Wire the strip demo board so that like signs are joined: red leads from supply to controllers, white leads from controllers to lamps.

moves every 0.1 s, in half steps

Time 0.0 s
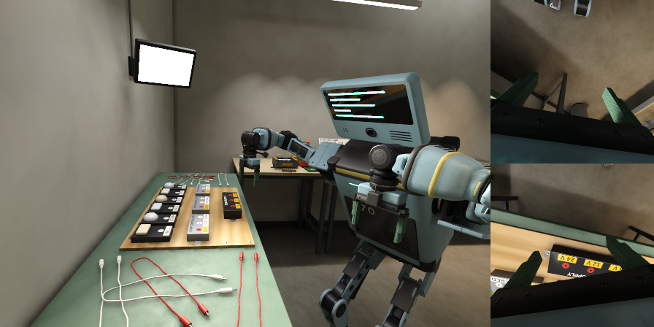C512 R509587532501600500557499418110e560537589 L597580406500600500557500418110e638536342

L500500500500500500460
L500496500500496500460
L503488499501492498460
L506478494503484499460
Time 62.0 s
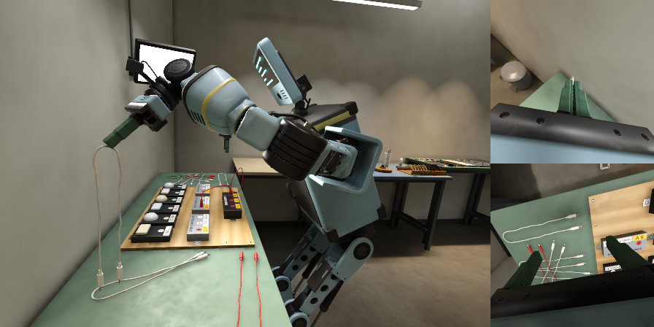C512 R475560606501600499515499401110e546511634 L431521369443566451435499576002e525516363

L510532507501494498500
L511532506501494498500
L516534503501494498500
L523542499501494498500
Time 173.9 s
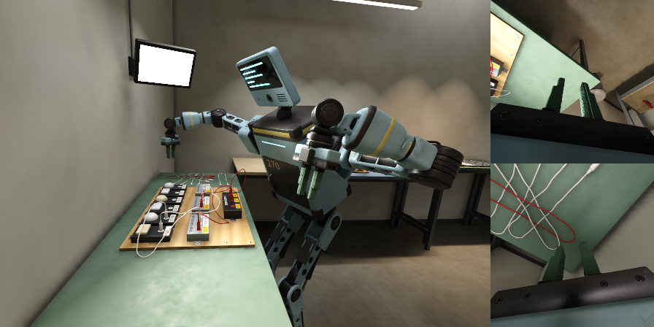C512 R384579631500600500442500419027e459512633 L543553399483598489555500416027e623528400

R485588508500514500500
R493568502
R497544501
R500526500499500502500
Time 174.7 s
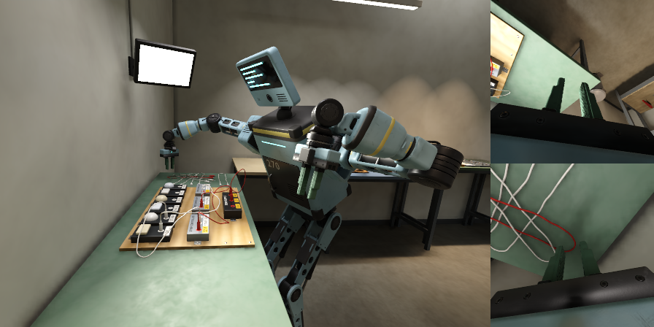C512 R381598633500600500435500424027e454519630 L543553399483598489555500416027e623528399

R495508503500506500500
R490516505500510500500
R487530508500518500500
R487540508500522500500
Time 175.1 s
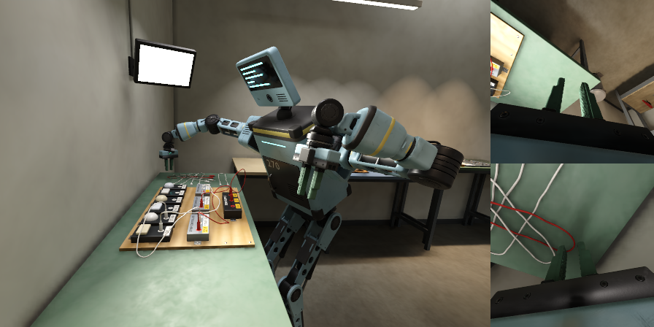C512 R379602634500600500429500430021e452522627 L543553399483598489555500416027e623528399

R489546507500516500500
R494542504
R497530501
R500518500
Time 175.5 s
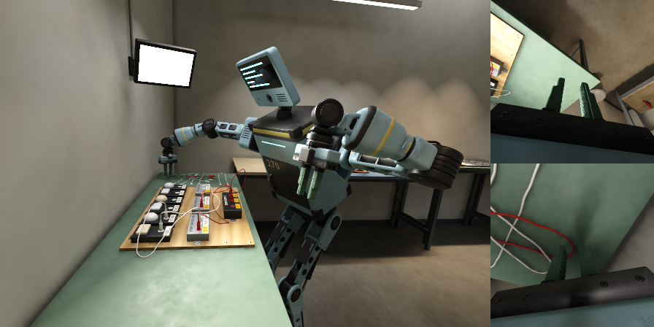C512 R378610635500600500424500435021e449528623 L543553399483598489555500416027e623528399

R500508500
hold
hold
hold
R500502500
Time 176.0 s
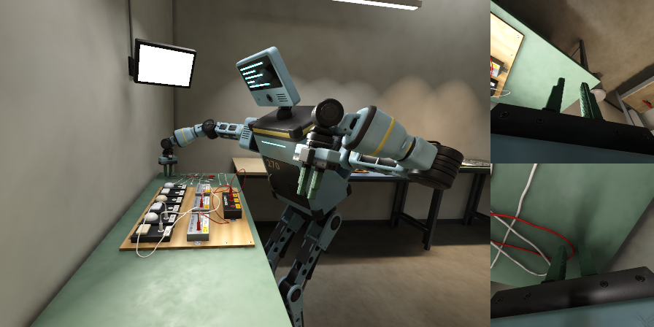C512 R378611635500600500424500435021e449529623 L543553399483598489555500416027e623528399

R500506500
R500508500
R500510500
R500510500
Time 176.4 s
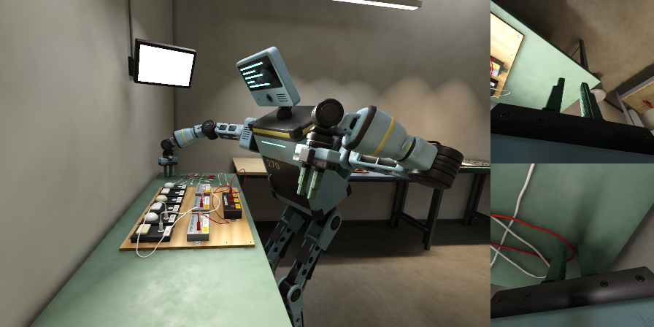C512 R378613635500600500424500435021e449530623 L543553399483598489555500416027e623528399

R500508500
R500508500
R500510500
R500500500
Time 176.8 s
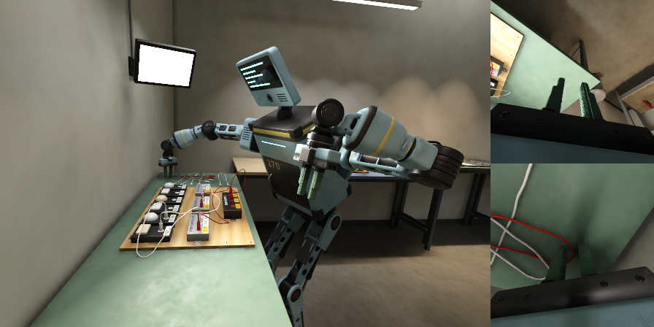C512 R378614635500600500424500435021e448531622 L543553399483598489555500416027e623528400

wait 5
R500502500
hold
hold
R500502500501500498479
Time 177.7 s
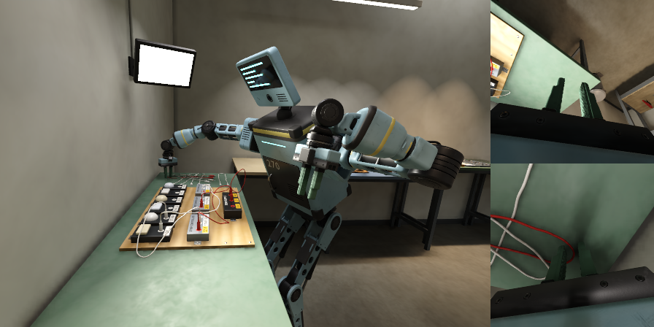C512 R378614635500600500424500435021e448531622 L543553399483598489555500416027e623528399

hold
hold
R500502500
hold
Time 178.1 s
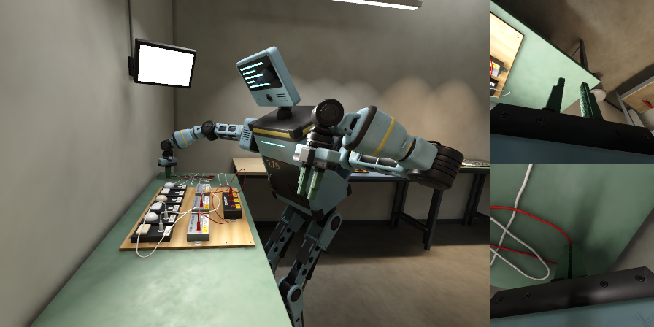C512 R378614635500600500424501435002e448531622 L543553399483598489555500416027e623528399

hold
R502490501499500502500
R504474501
R510448503
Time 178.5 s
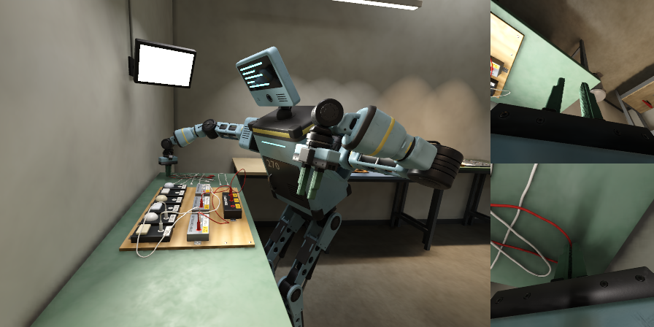C512 R378610635500600500424500435002e449528624 L543553399483598489555500416027e623528399

R519430506502502501500
R527432507502504501500
R533444508504504501500
R535452509503506503500
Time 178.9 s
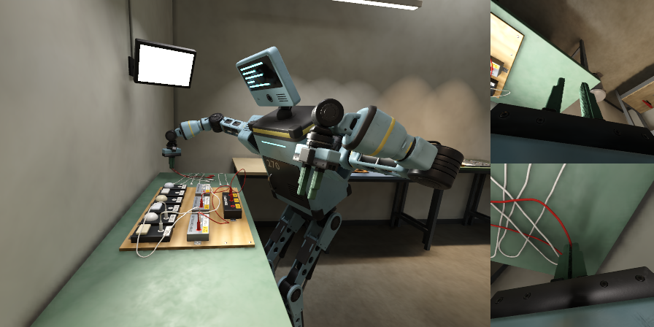C512 R384597637498600502423500437002e457519634 L543553399483598489555500416027e623528400

R535452509503506503500
R531454508504504501500e546504546
R523464505504504501500
R519474506504504501500
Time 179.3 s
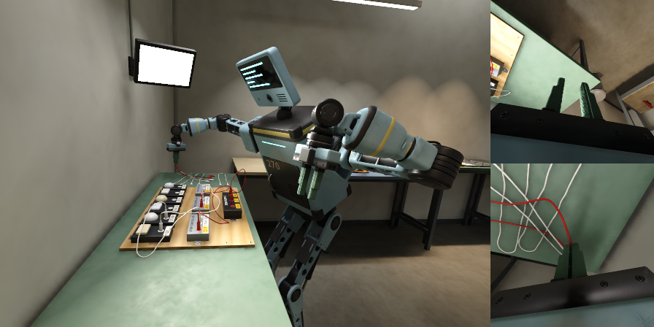C512 R390589638496600504421500439002e467519644 L543553399483598489555500416027e623528399

R517478505503504503500
R517480505503504503500
R517480505504504501500e520512517
R516478503502504501500e517496512
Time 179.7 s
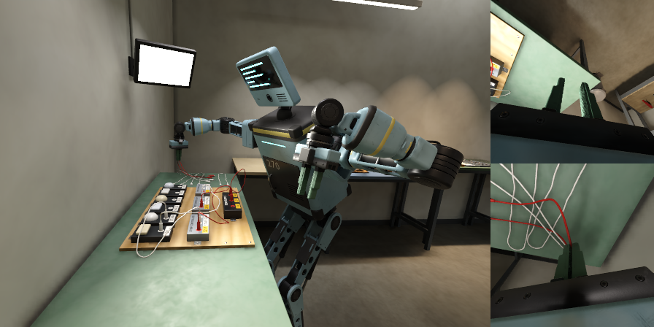C512 R394584639495600507419500441002e472523649 L543553399483598489555500416027e623528400

R515476500501504503500e516478509
R516480501503504503500e517462505
R517478505e518450502
R522474505504504501500e521448500
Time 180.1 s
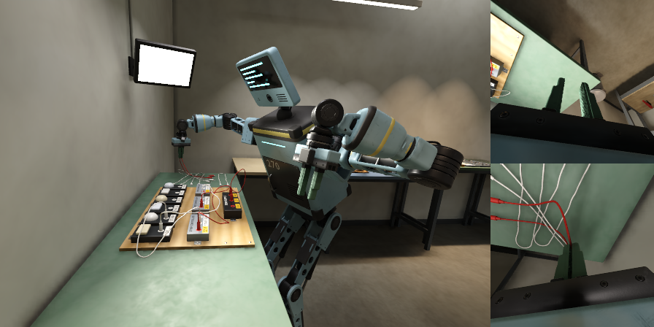C512 R398580639493599509418500443002e476516650 L543553399483598489555500416027e623528399

R537434508509510505500e541422503
R560398511512516508500
R563374512514518509500
R555370511515518507500e561428494
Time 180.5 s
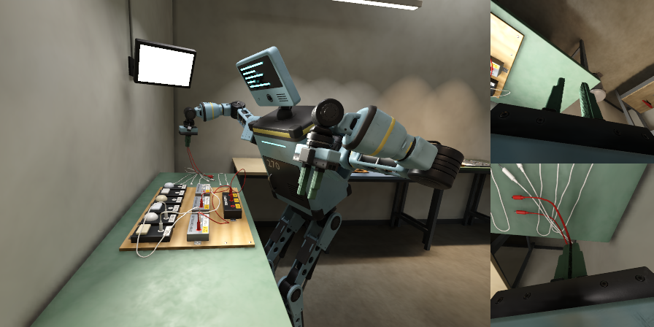C512 R409558642489597519412499453002e488498650 L543553399483598489555500416027e623528400

R539366508515516507500e547438485
R528364505513514504500
R518360502510510503500
R513362500508508502500
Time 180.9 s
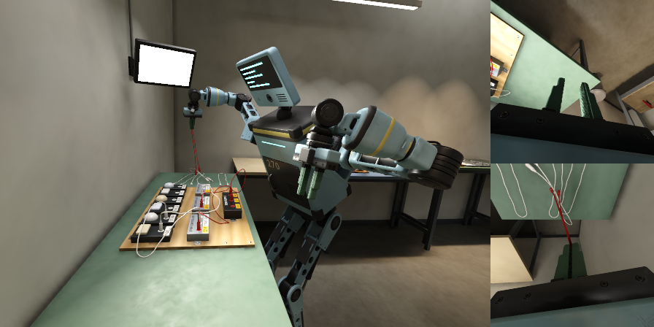C512 R415528643488595529408500462002e496485646 L543553399483598489555500416027e623528399

R506368500506506502500
R503382499504504501500
R503404499
R501426498502502501500
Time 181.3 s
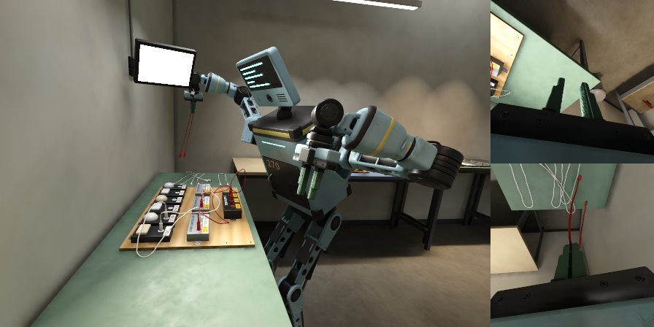C512 R415505643488594531407500464002e495476638 L543553399483598489555500416027e623528399

R500450500
R500470500
R499488502
hold
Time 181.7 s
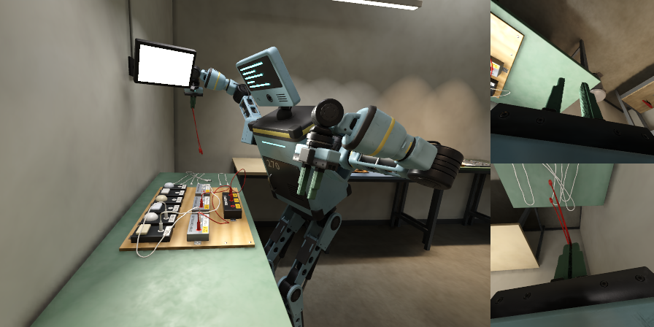C512 R415499643488594532406500465002e494473635 L543553399483598489555500416027e623528399

R500500500
hold
hold
hold
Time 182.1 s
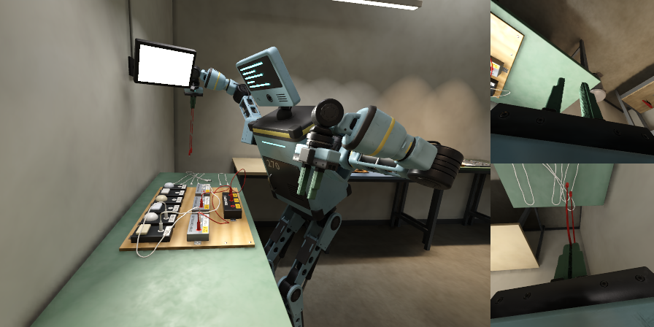C512 R415499643488594532406500465002e494473634 L543553399483598489555500416027e623528399

hold
hold
hold
hold
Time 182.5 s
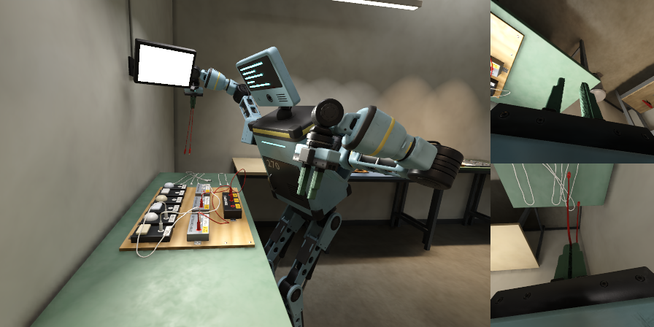C512 R415499643488594532406500465002e494473635 L543553399483598489555500416027e623528399

hold
hold
hold
hold
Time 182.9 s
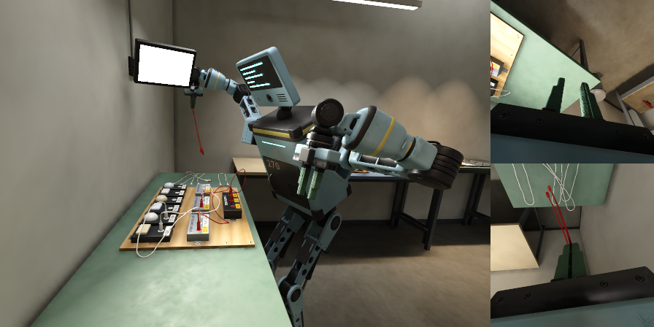C512 R415499643488594532406500465002e494473635 L543553399483598489555500416027e623528399

hold
hold
hold
hold
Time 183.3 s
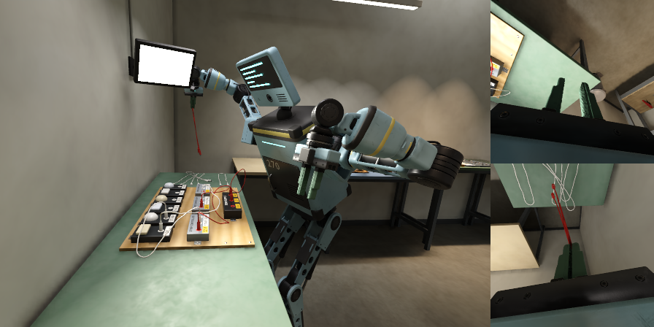C512 R415499643488594532406500465002e494473635 L543553399483598489555500416027e623528399

hold
hold
hold
hold
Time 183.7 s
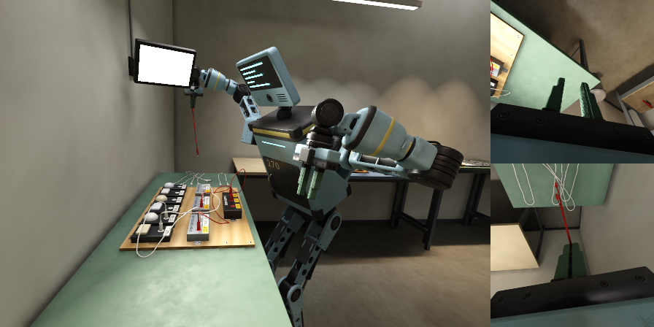C512 R415499643488594532406500465002e494473635 L543553399483598489555500416027e623528399

hold
hold
hold
hold
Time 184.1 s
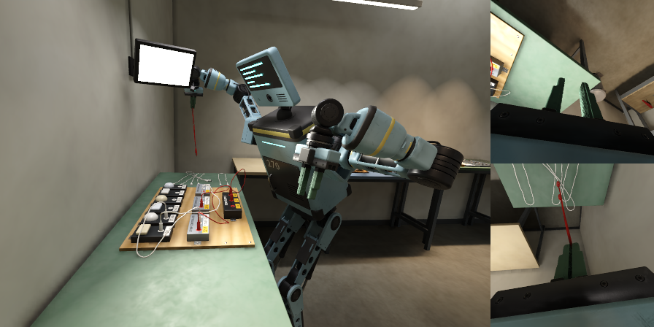C512 R415499643488594532406500465002e494473635 L543553399483598489555500416027e623528399

hold
hold
hold
hold
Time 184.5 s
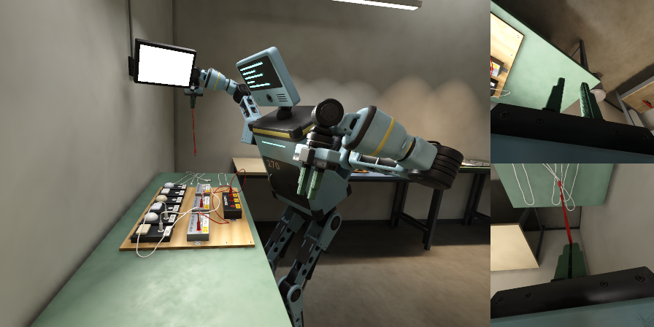C512 R415499643488594532406500465002e494473635 L543553399483598489555500416027e623528399

hold
hold
hold
hold
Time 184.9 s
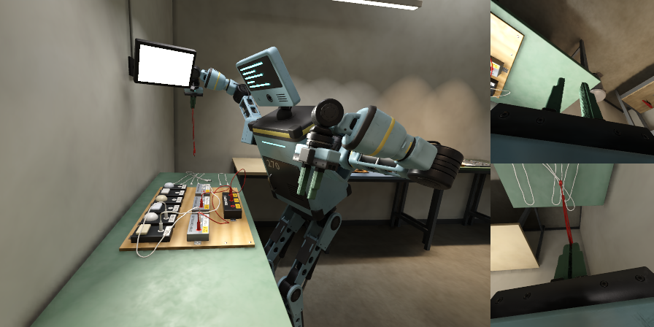C512 R415499643488594532406500465002e494473635 L543553399483598489555500416027e623528399

hold
hold
hold
hold
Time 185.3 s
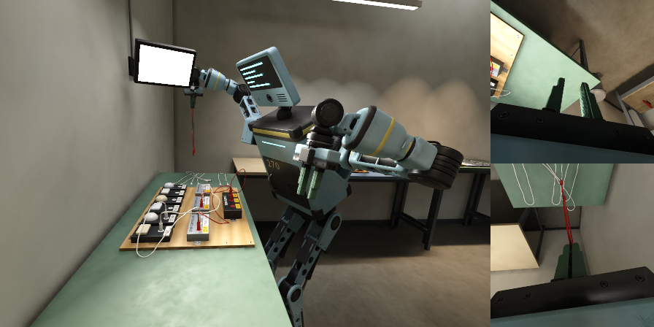C512 R415499643488594532406500465002e494473635 L543553399483598489555500416027e623528399

hold
hold
hold
hold
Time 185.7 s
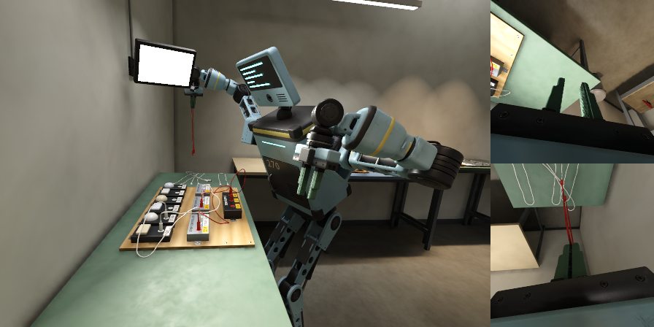C512 R415499643488594532406500465002e494473635 L543553399483598489555500416027e623528399

hold
hold
hold
hold
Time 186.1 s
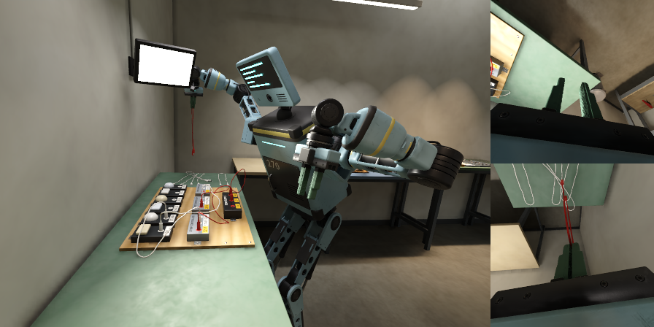C512 R415499643488594532406500465002e494473635 L543553399483598489555500416027e623528399

hold
hold
hold
R485508495
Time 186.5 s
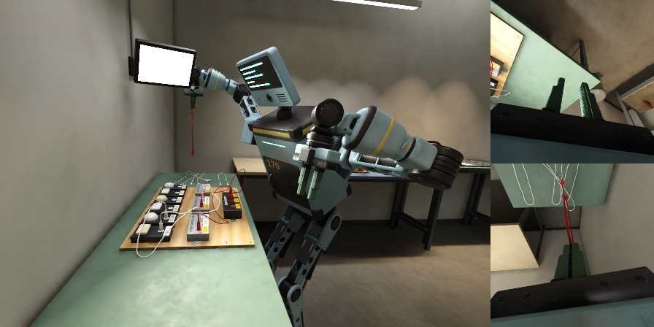C512 R415499643488594532406500465002e494473635 L543553399483598489555500416027e623528399

R469520492
R452532487e464502482
R440540483
R435544481
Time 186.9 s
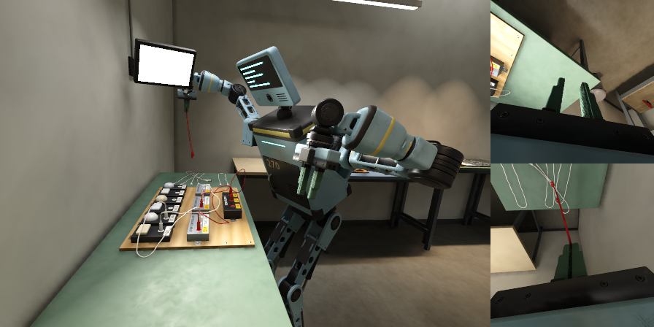C512 R404506640488594532406500465002e486474631 L543553399483598489555500416027e623528400

R431546480
R431544480
R431546478
R431546478
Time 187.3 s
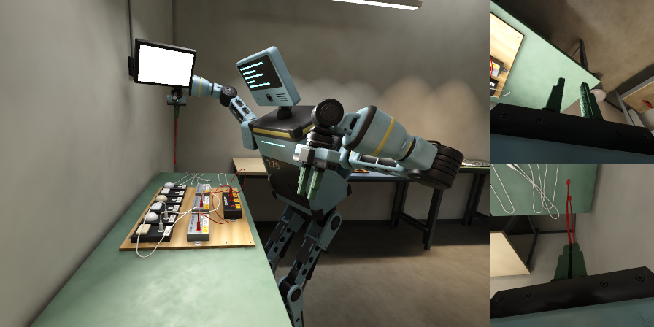C512 R390516636488594532406500465002e473478624 L543553399483598489555500416027e623528400

R431548478
R443550482500498500500
R458552487
R493560496497500501500
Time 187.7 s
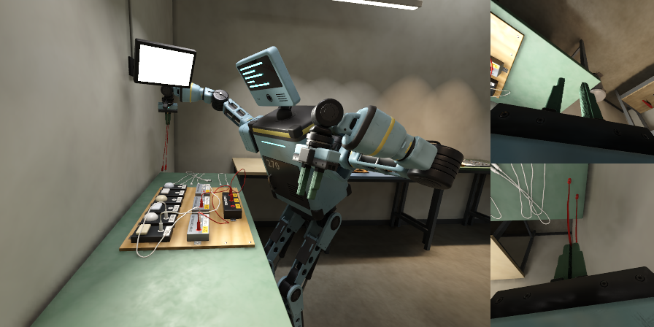C512 R379527632488594532406500465002e462485617 L543553399483598489555500416027e623528400

R528570503496500501500
R558578508494500498500e553500571
R574582511494500498500e560504574
R582584512494500498500e564512577
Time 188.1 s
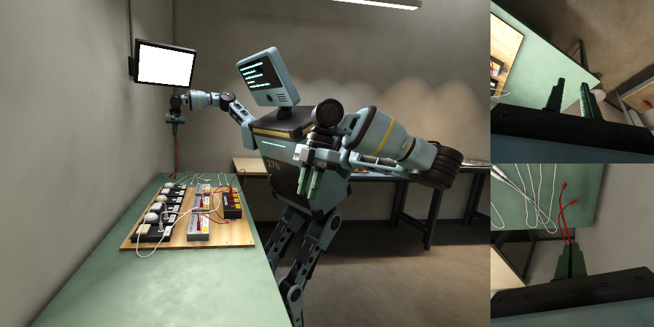C512 R392545634489595529406499465002e472486630 L543553399483598489555500416027e623528400

R584586512495500496500e561520572
R584588514495500496500e557518558
R584590512495500496500e554512547
R584586512495500496500e554504536
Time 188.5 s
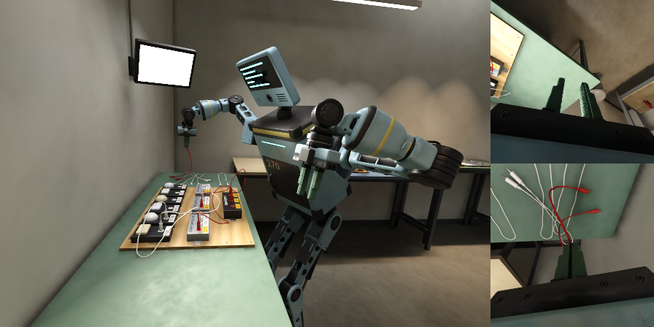C512 R410564636490596525407500464002e485489644 L543553399483598489555500416027e623528400

R582586514495500496500e548498526
R584588514495500496500
R582586514
R582588512494500498500
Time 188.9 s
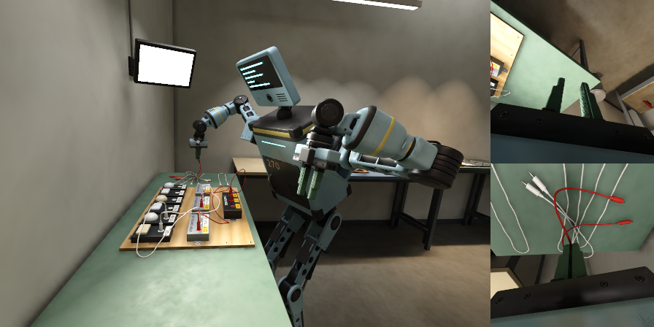C512 R428583639492597521407500464002e494489648 L543553399483598489555500416027e623528400

R582586512494500498500
R580584513495500496500
R578580512497500497500
R570574512496500499500
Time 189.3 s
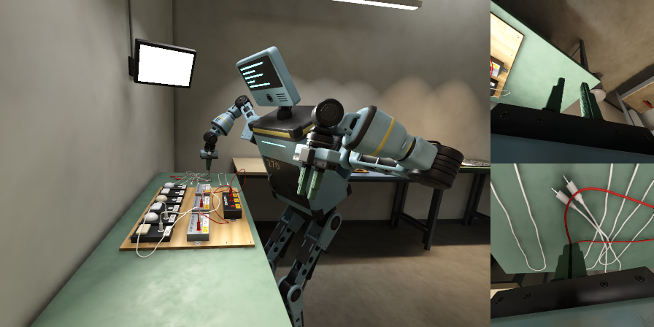C512 R445600641493598518407500464002e498489650 L543553399483598489555500416027e623528400

R560564509
R542544505498500499500
R524526503
R510510503
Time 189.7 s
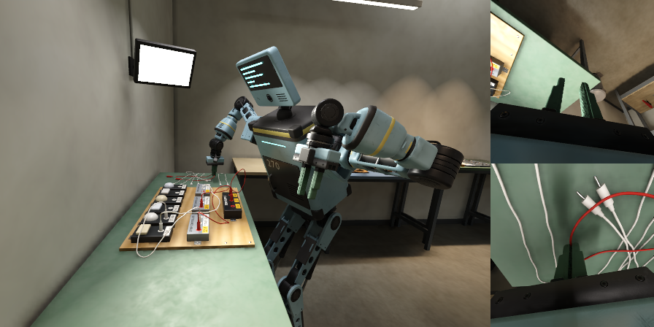C512 R453609642493598516407500465002e497491650 L543553399483598489555500416027e623528400

R504504501
hold
hold
hold
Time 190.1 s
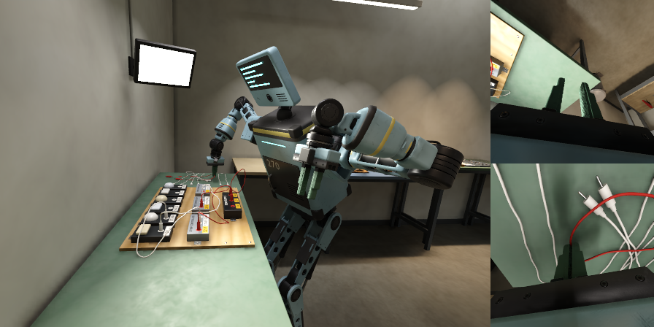C512 R453609642493598516407500465002e497491651 L543553399483598489555500416027e623528400

hold
hold
R500500500500500500525
hold
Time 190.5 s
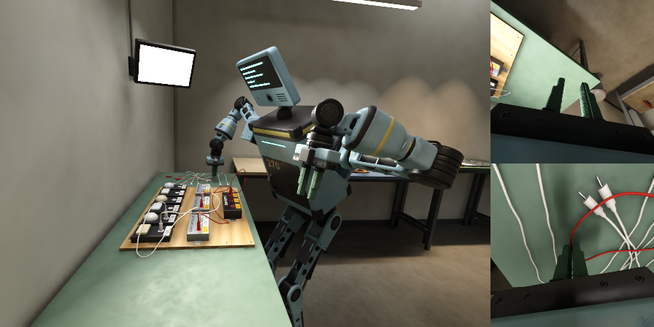C512 R453609642493598516407500465005e497491651 L543553399483598489555500416027e623528400

hold
hold
hold
hold
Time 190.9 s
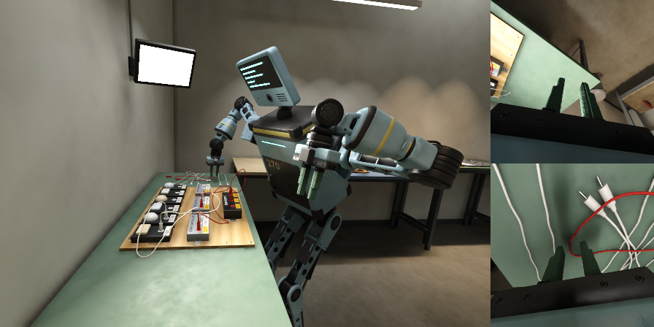C512 R453609642493598516407500465027e497491651 L543553399483598489555500416027e623528400

hold
R500488500498498499500
R498472499498492499500
R499450497497482497500
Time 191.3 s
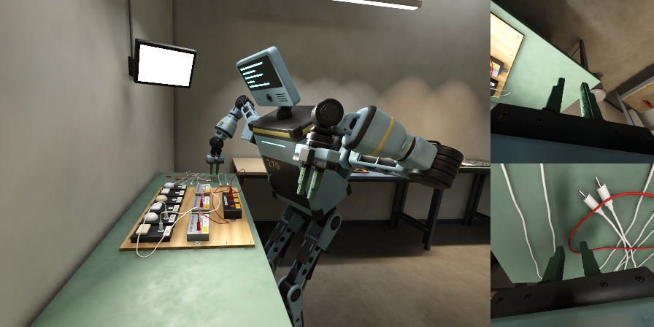C512 R453605642493599515408500461027e498489650 L543553399483598489555500416027e623528400

R499432496493470496500
R496420494492458493500e564470495
R494418492490450493500
R492428491488444490500
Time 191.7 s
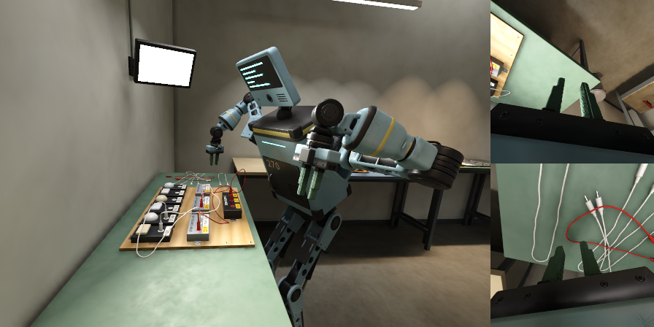C512 R452590641494600508422500438027e511482648 L543553399483598489555500416027e623528399

R492440491489442488500
R488452490492442487500
R487460489494444487500
R487468489494444486500
